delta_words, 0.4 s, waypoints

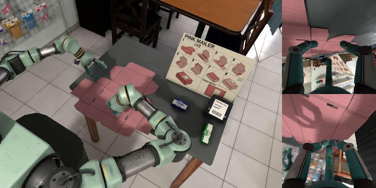R -77 869 560, -31 91 28, -66 0 -75, 5, tips 0 -11 147, 9 5 146, -9 5 146. L -179 881 831, 64 77 -2, -21 20 96, 67, tips 0 41 146, 36 -21 146, -36 -21 146. Base. Camera 1753, 6 80 60, 100 -7 0

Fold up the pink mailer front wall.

R left 56 down 41 near 21 tipnear 2 ccw 1 tipleft 3 close 1t500500500i500500500m500500500 L right 9 up 6 away 4 tipnear 17 ccw 9 tipright 7 open 1t500500500i500500500m500500500 B500500500
